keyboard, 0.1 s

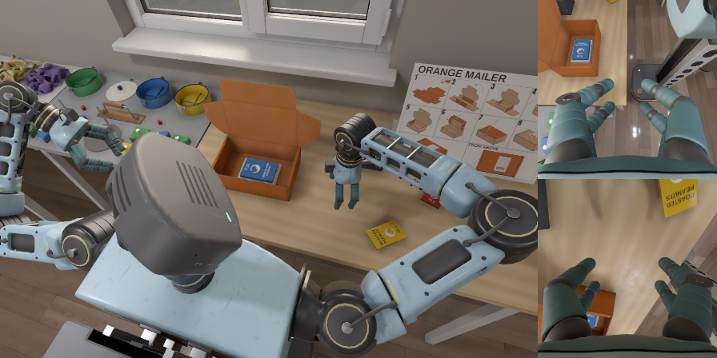R 147 703 458, 0 100 1, 1 1 -100, 81, tips 19 -49 131, 19 48 131, -19 49 131, -19 -49 131. L -427 551 479, 68 71 -21, -30 0 -95, 35, tips 18 25 131, 19 -25 130, -19 -26 131, -19 26 131. Base. Camera 821, -6 81 58, 100 7 0

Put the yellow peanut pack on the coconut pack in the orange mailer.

R> d19 f1 s13 q4
